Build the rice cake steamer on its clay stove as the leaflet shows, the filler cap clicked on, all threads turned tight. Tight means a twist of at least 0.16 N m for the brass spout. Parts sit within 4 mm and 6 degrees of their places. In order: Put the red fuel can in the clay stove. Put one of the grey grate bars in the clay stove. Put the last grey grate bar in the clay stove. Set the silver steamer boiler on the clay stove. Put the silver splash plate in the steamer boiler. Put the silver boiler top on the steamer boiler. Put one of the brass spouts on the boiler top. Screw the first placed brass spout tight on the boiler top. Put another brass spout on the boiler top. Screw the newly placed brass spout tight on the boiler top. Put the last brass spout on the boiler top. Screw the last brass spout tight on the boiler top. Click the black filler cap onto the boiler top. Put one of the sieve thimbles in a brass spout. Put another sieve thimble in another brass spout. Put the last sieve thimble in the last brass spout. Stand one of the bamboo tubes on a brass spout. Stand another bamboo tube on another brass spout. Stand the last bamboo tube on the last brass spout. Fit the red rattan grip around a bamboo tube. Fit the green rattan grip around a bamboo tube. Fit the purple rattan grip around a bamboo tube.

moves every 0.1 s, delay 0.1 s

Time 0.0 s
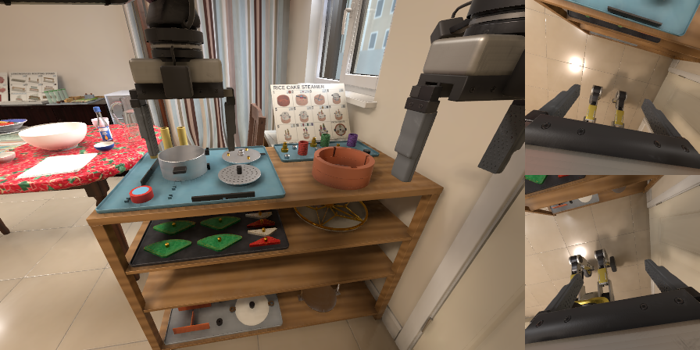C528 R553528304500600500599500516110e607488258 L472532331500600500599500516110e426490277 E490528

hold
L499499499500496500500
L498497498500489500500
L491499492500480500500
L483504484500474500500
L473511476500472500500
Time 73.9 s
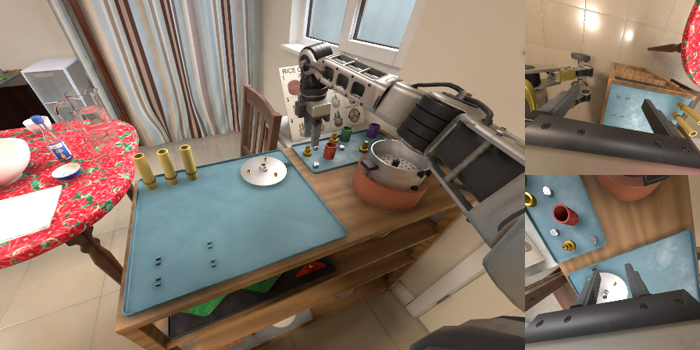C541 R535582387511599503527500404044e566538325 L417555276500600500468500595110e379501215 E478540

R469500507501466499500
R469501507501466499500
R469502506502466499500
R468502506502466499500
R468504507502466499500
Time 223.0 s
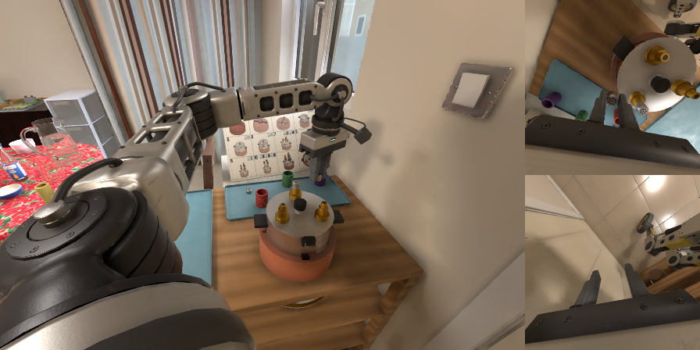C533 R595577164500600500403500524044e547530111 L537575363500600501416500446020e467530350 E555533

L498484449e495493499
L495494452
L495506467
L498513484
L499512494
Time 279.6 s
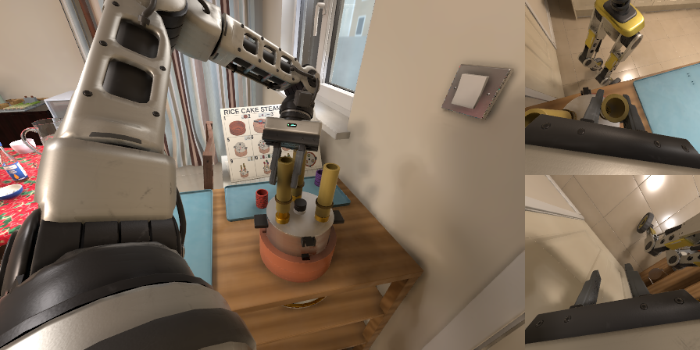C533 R595578164500600500403500524044e547531112 L510561335480576438405500530032e463492336 E555533

hold
hold
hold
hold
L500494501
L500488501
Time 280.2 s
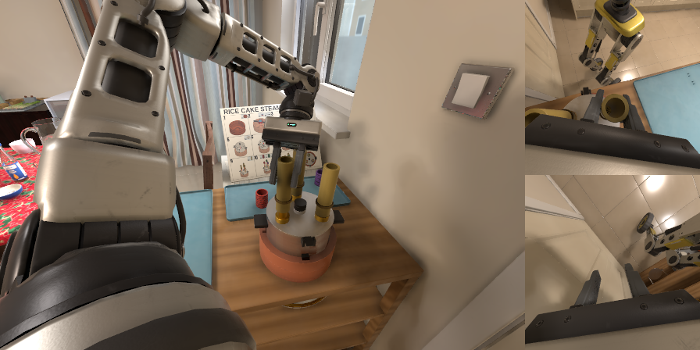C533 R595577164500600500403500524044e547530111 L510560335481576438405500530032e463492336 E555533

L500486500
L500487499
L499490495
L497494491
L497497493
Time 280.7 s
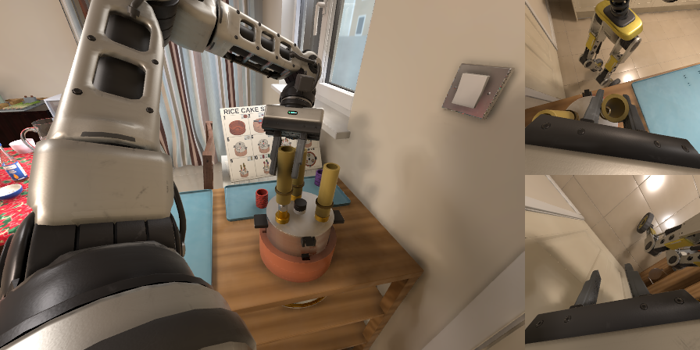C533 R595577164500600500403500524044e547530111 L509554334480576438405500530032e460489333 E555533

L499499497499500500500
hold
hold
hold
L501500502
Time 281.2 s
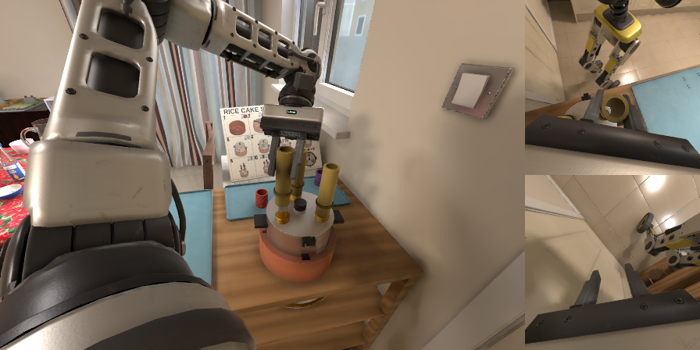C533 R595577164500600500403500524044e547530111 L509553332481576438405500530032e460489333 E555533

L502501504
L502501505500500501500
L502501505
L501502505
L501503504
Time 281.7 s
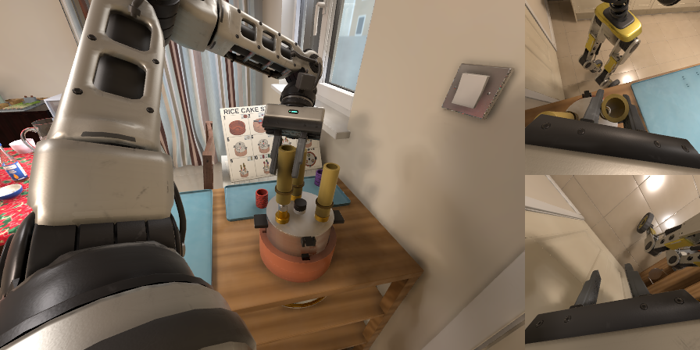C533 R595577164500600500403500524044e547530111 L510554335480576438405499530032e462489334 E555533

L500505502
L500505501
L500506500
L500506500
L500506500
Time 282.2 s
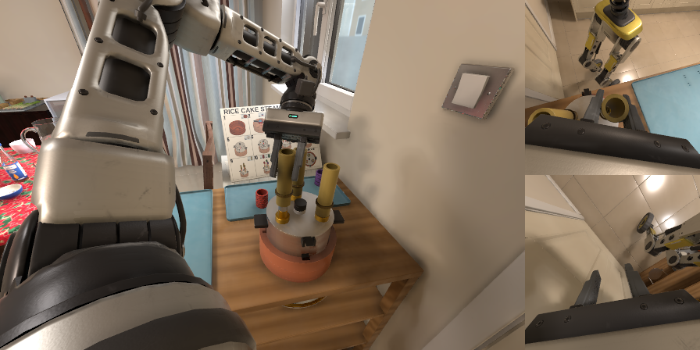C533 R595577164500600500403500524044e547530111 L510557335480575437405500530032e463490335 E555533

L500506501
L500506501
L500505501
L500505501
L500506501
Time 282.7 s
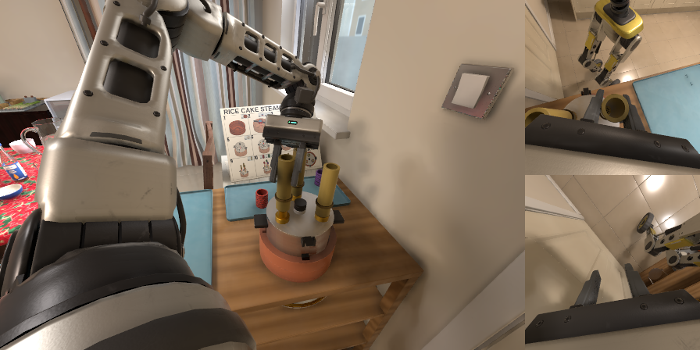C533 R595577164500600500403500524044e547530111 L510560335480575437405500530032e463492336 E555533

L500506501
L500500500500500500500
hold
hold
hold
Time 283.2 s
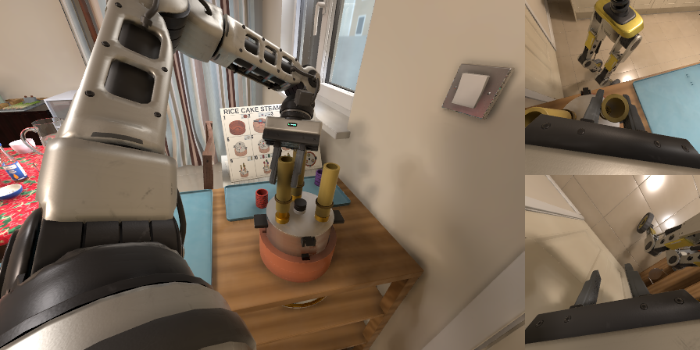C533 R595577164500600500403500524044e547530111 L510560335480575437405500530032e463492336 E555533

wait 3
L500500501501500500500
L500499501
hold
L500501501
L500503501
L500506501
L500508501
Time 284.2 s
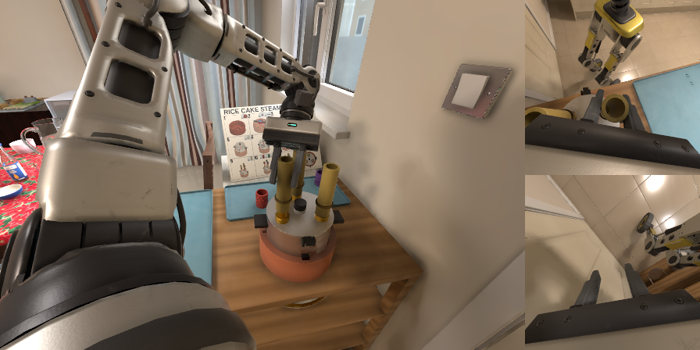C533 R595578164500600500403500524044e547530111 L510560335480575437405500530032e463492336 E555533

L500500501
hold
hold
hold
hold
hold
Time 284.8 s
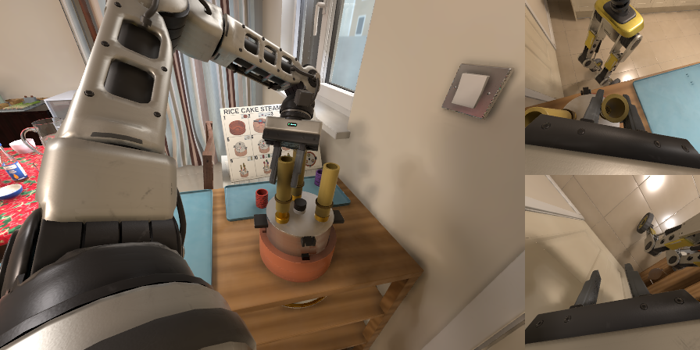C533 R595577164500600500403500524044e547530111 L510560335480575438405500530032e463492336 E555533

L500495500
L500489500
L500485500501500500500
L500486499
L498490495
L497494491
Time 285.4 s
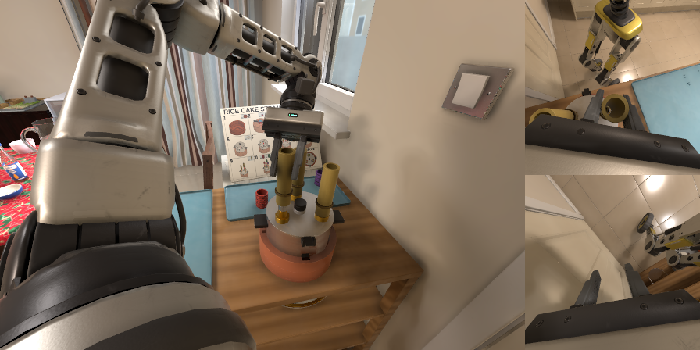C533 R595577164500600500403500524044e547530111 L510555335480576438405499530032e462490334 E555533

L498498492
hold
L500500500
hold
hold
L501500502
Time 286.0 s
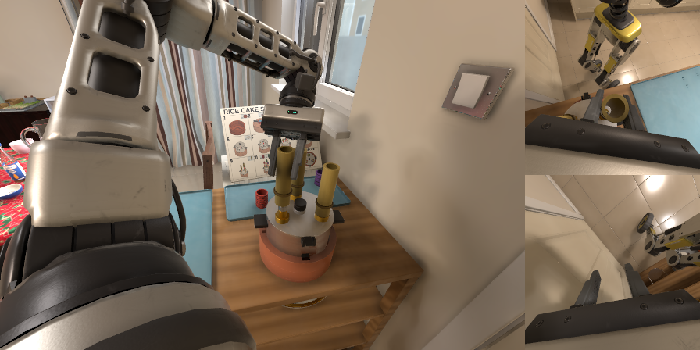C533 R595577164500600500403500524044e547530111 L509554333480576438405499530032e461489333 E555533

L501501504499500500500
L501501505
L501501505
L501502505
L501503504
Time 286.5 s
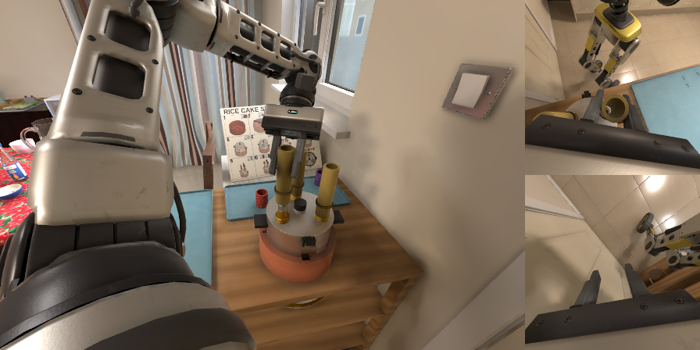C533 R595577164500600500403500524044e547530111 L510554335480575437405500530032e462490334 E555533

L501504502
L500505501
L500506500
L500506500
L500506500
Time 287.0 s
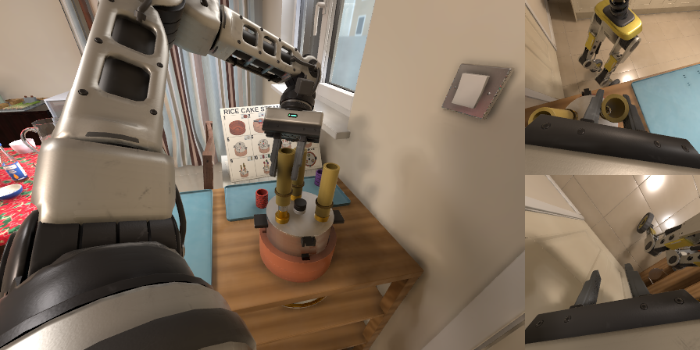C533 R595577164500600500403500524044e547530111 L510557335480575437405500530032e463491335 E555533

L500506500500500500500
L500506500
L500505500
L500505500
L500505500
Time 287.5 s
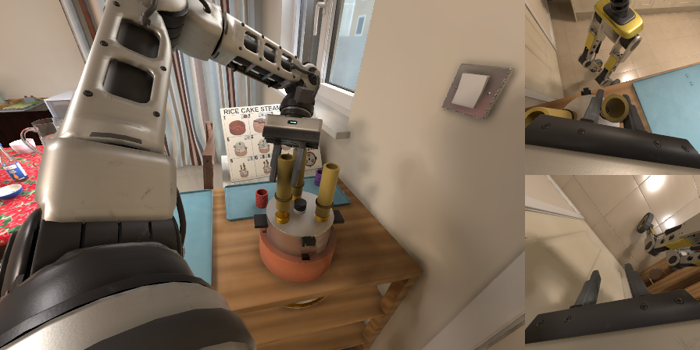C533 R595577164500600500403500524044e547530111 L510560335480575437405500530032e463492336 E555533

L500506500
L500506501
L500500500
hold
hold
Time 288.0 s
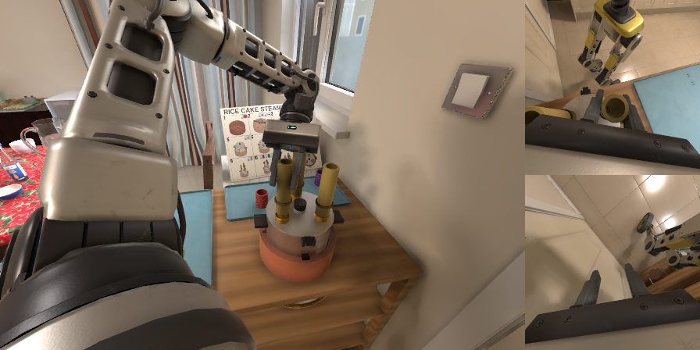C533 R595577164500600500403500524044e547530111 L510561335480575437405500530032e463493336 E555533

hold
L500500501
hold
hold
L500499501
hold
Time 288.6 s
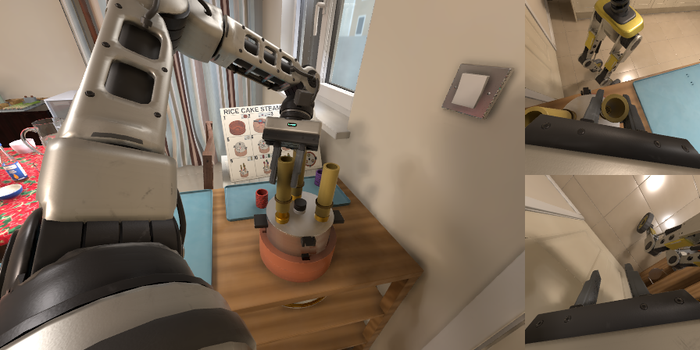C533 R595577164500600500403500524044e547530111 L510560335480575437405500530032e463492336 E555533

L500500500501500499500
L500502500
L500504501
L500506501
L500508501
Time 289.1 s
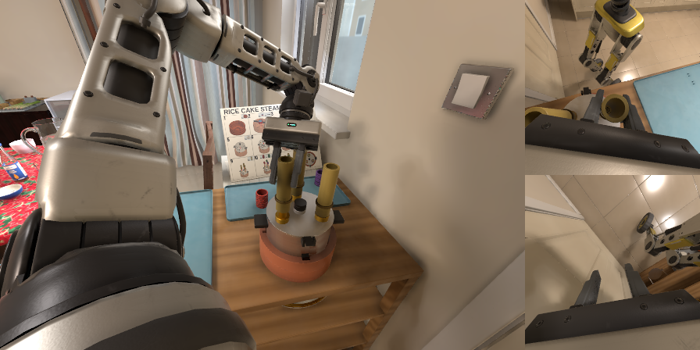C533 R595578164500600500403500524044e547530111 L510561336481575437405501530032e463492336 E555533

L500500501
hold
hold
hold
hold
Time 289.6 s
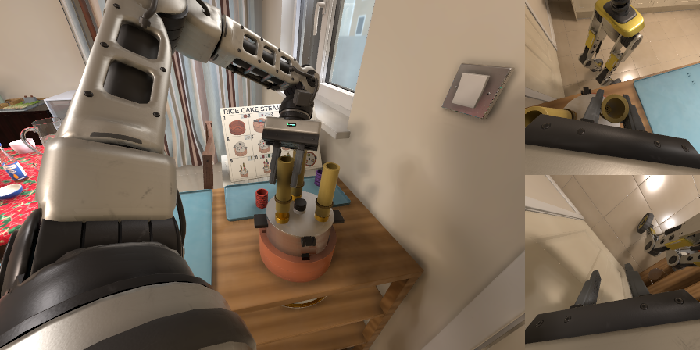C533 R595577164500600500403500524044e547530111 L510560336481576438405501530032e463492336 E555533

L500500500
hold
L500499500500500501500
hold
L501499499
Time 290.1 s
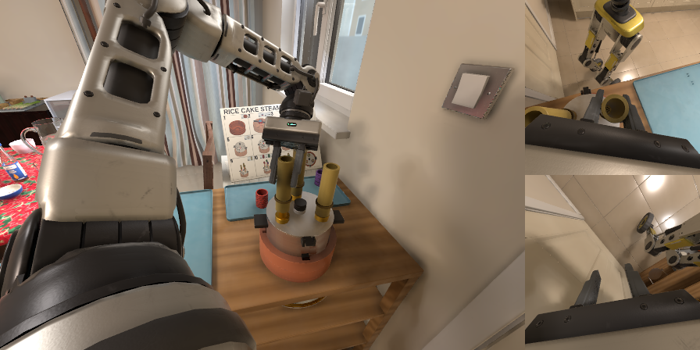C533 R595577164500600500403500524044e547530111 L510560336480575437405500530032e463492336 E555533

L501501499
L500503499
L500505500
L500505500
L500505500
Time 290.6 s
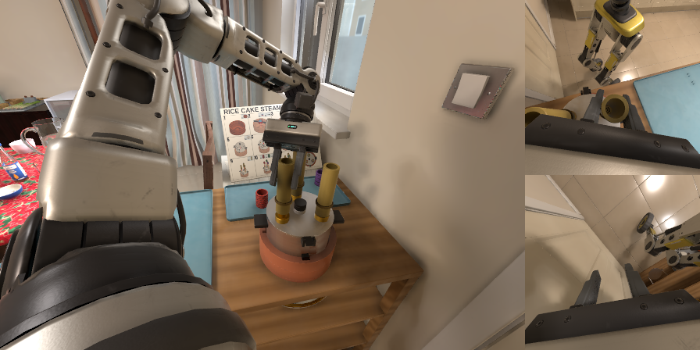C533 R595577164500600500403500524044e547530111 L510562335480575437405500530032e464492336 E555533

L500505500
L500505500
L500505500
L500505500
L500505500
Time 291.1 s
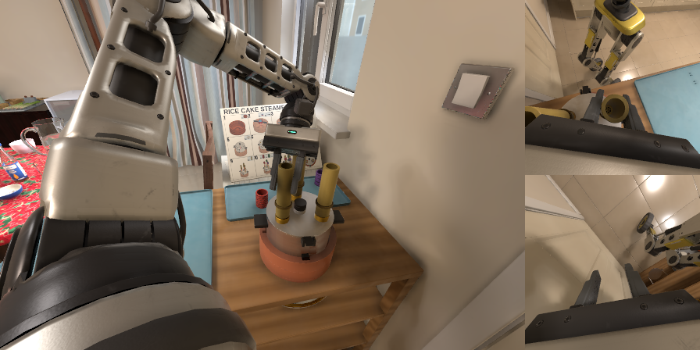C533 R595577164500600500403500524044e547530111 L510565335480575437405500530032e464493337 E555533

L500504500
hold
L500500500
hold
hold
hold
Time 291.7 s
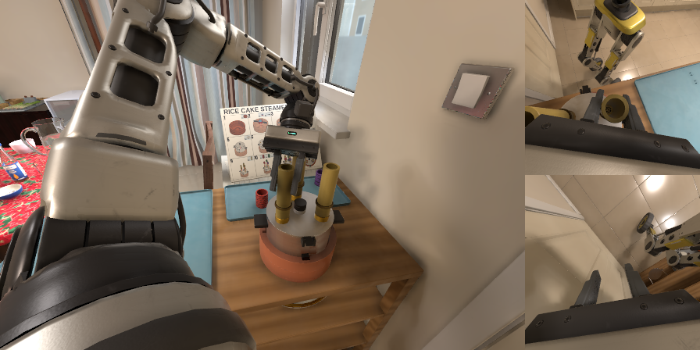C533 R595577164500600500403500524044e547530111 L510565335480576438405500530032e464493337 E555533

hold
hold
L500500500499500500526
hold
hold
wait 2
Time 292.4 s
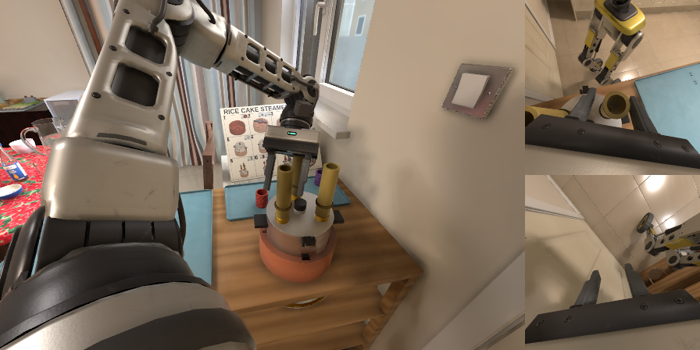C533 R595577164500600500403500524044e547530111 L510565335480575437405500530058e464494337 E555533

hold
L500494501
L500483501
L500472500
L500466499
